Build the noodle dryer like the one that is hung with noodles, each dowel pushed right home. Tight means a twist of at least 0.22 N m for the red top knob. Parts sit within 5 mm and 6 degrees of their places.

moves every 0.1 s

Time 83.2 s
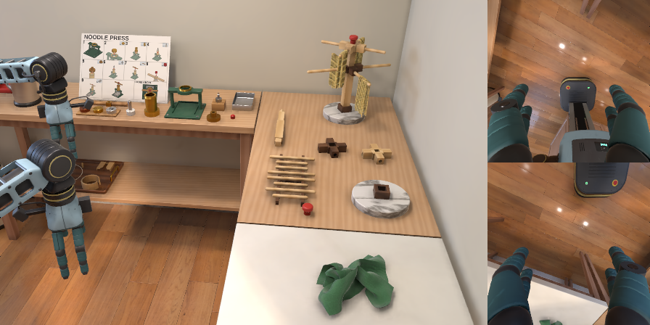C532 R411672435500600500468500595112t519434631i519566631m481566631r481434631e357637384 L379662529500600500532500405112t519566631i519434631m481434631r481566631e308626550

R499499500 L499500500
R499498500 L499498500
R499494500e501495501 L499494500e501496500
R498489500e501489501 L499489501e501490500
R498482500e501482501 L498483501e501483500
R498477500e501478501 L498477501e501478500
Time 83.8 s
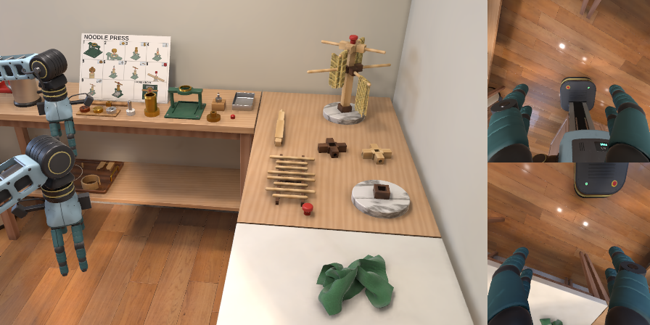C532 R411669435500600500468500595112t519434631i519566631m481566631r481434631e357635384 L379659529500600500532500405112t519566631i519434631m481434631r481566631e308624550

R499471501e501474502 L498471500e502475499
R499467501e501472503 L499467500e502473498
R499467501e501471503 L499467500e502473498
R499469500e501472502 L499470500e502473499
R499471500e501472501 L499472500e501473500
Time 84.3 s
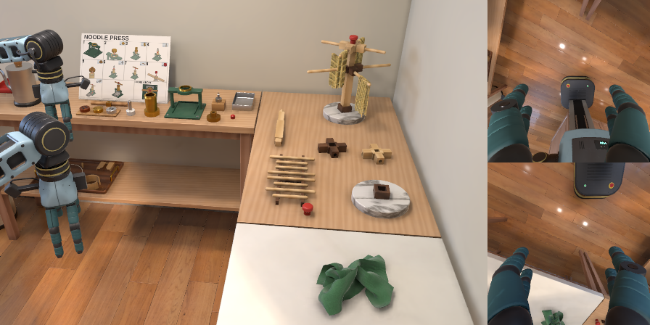C532 R411657435500600500468500595112t519434631i519566631m481566631r481434631e357623385 L379647529500600500532500405112t519566631i519434631m481434631r481566631e308613550

R499472500e501472501 L499472500e501473500
R499472500e501472501 L499472501e501473500
R498473501e501472501 L498473501e501473500
R498472501e501472501 L498472501e501473500
R498471501e501472501 L498471500e501473499
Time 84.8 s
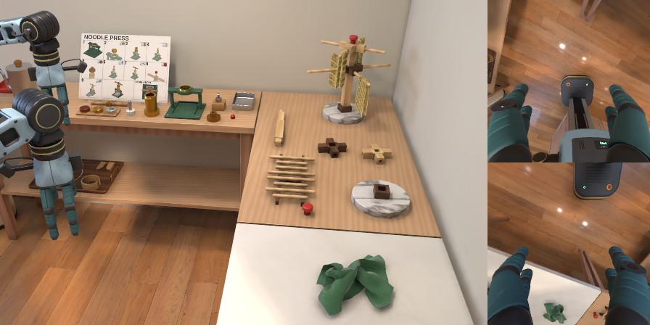C532 R410645435500600500468500595112t519434631i519566631m481566631r481434631e357612385 L379636529500600500532500405112t519566631i519434631m481434631r481566631e308601550

R499472500e501473501 L499472500e501473500
R499472500e501472501 L499472500e501473500
R499472500e501472501 L499473500e501473500
R499472500e501472501 L499472500e501473500
R499471500e501472501 L498471500e501473499
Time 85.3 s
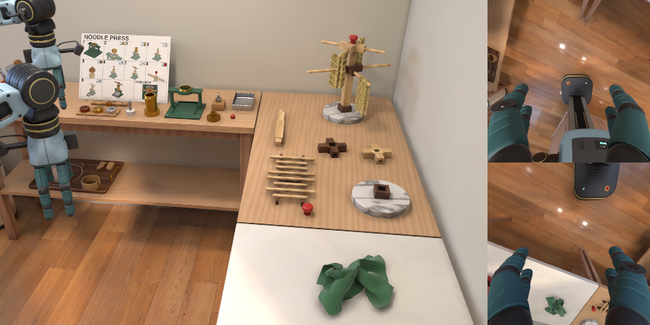C532 R411634435500600500468500595112t519434631i519566631m481566631r481434631e357600385 L379624529500600500532500405112t519566631i519434631m481434631r481566631e308590550

R498472500e501473501 L498472501e501473500
R498472500e501473501 L498472501e501473500
R498472501e501473501 L499472501e501473500
R499471501e501472502 L499472500e502473500
R499472500e501472501 L499473500e502473500
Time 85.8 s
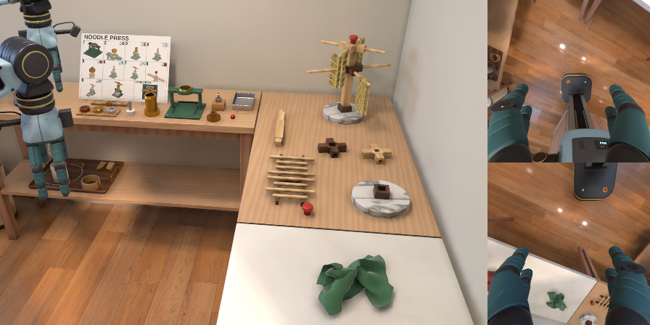C532 R411622435500600500468500595112t519434631i519566631m481566631r481434631e357589385 L379612529500600500532500405112t519566631i519434631m481434631r481566631e308578550

R499475500e501473500 L498476500e501473501
R498480500e501475499 L498480500e500474502
R498486500e501482499 L498486500e500482501
hold
hold
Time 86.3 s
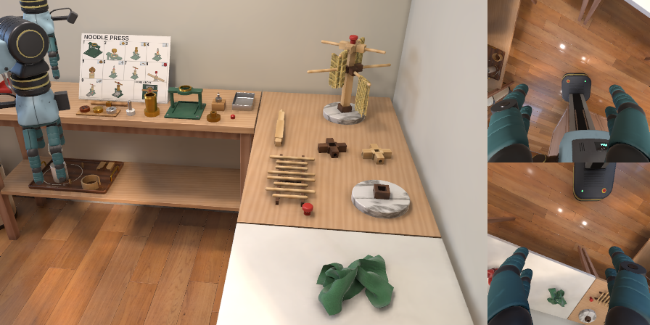C532 R410615435500600500468500595112t519434631i519566631m481566631r481434631e357580384 L379605529500600500532500405112t519566631i519434631m481434631r481566631e308569550

L499498501
R499498501
hold
hold
hold
B501500500
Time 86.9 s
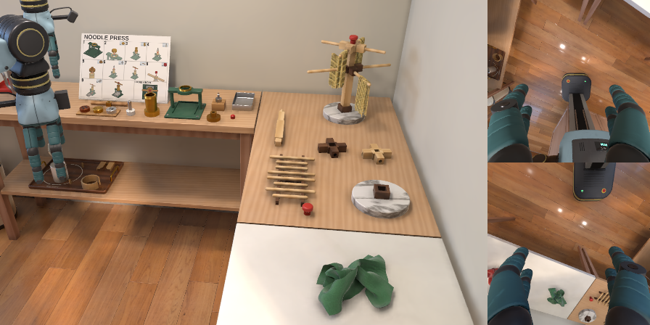C532 R411615435500600500468500595112t519434631i519566631m481566631r481434631e357580384 L379605529500600500532500405112t519566631i519434631m481434631r481566631e308569550

B504502500
B508504499
B512505499
B517506499
B521508499
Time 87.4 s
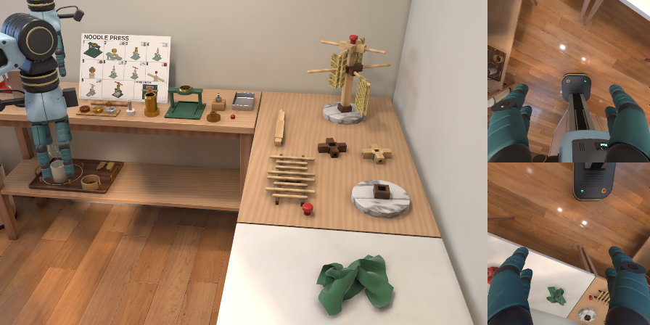C532 R414615438500600500468500595112t519434631i519566631m481566631r481434631e361580388 L383605532500600500532500405112t519566631i519434631m481434631r481566631e312569554

B524510499
B528512498
B532514498
B535515498
B538516498
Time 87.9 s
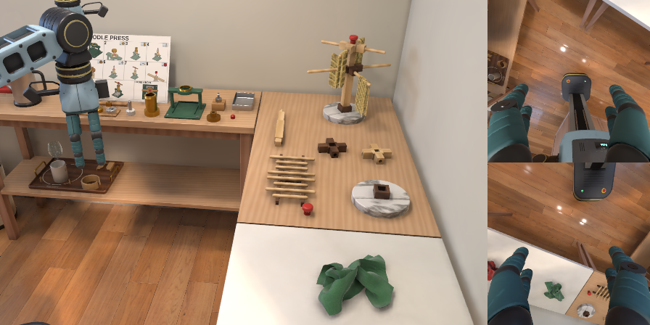C532 R427615449500600500469500595112t519434631i519566631m481566631r481434631e373580398 L396605542500600500531500405112t519566631i519434631m481434631r481566631e325569565

B542517497
B545518497
B548520497
B550521497
B552522497
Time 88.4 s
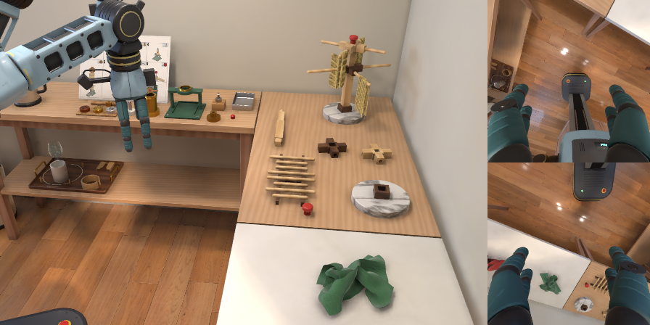C532 R447615464500600500470500595112t519434631i519566631m481566631r481434631e392580415 L417605558500600500530500405112t519566631i519434631m481434631r481566631e346569581

B554522497
B557523497
B559524496
B560525496
B560525496
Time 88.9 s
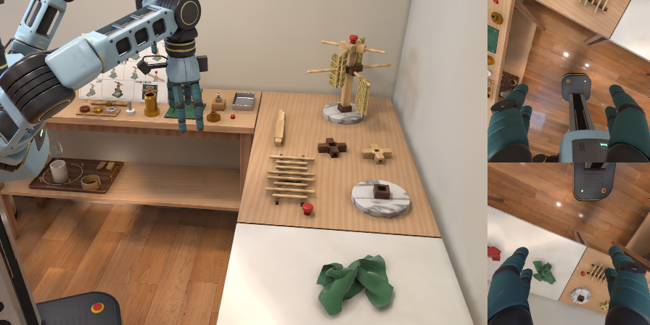C532 R471615484500600500471500596112t519434631i519566631m481566631r481434631e416580434 L443605578500600500529500404112t519566631i519434631m481434631r481566631e372569602

B561525497
B562526497
B563526496
B563526496
B562525496
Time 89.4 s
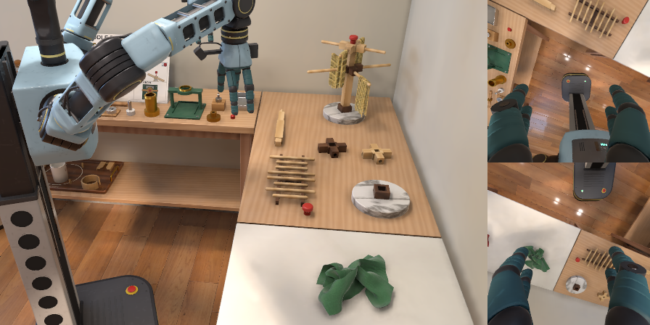C532 R498615505500600500472500596112t519434631i519566631m481566631r481434631e443580456 L471605599500600500528500404112t519566631i519434631m481434631r481566631e401569624

B561525496
B561525496
B560525497
B558524497
B557524497
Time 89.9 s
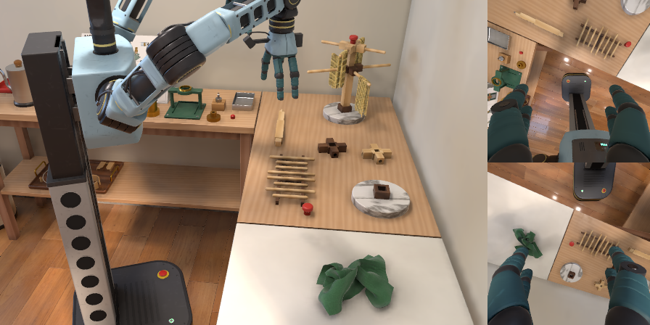C532 R525615524500600500474500596112t519434631i519566631m481566631r481434631e469580476 L499605619500600500527500404112t519566631i519434631m481434631r481566631e429569645

B555523496
B553522496
B550521497
B548520498
B545518497
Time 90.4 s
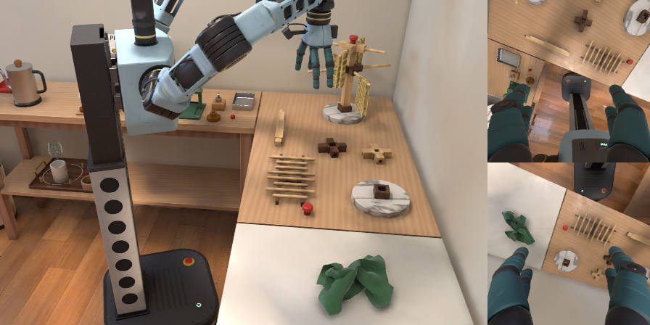C532 R549615541500600500475500597112t519434631i519566631m481566631r481434631e491580494 L524605637500600500525500403112t519566631i519434631m481434631r481566631e454569663

B543517497
B539516498
B536515498
B532513498
B529512498
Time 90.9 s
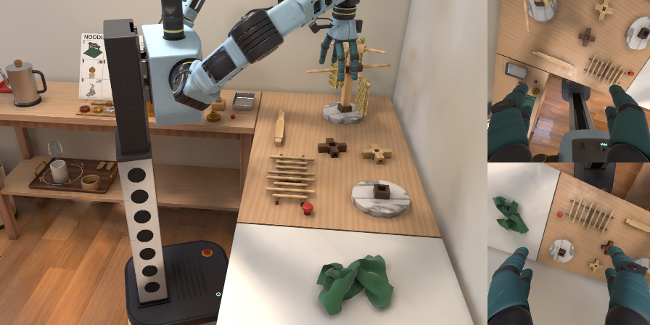C532 R566615553500600500476500597112t519434631i519566631m481566631r481434631e508580506 L542605649500600500525500403112t519566631i519434631m481434631r481566631e472569676

B525511499
B521509499
B517507499
B513505499
B509504499
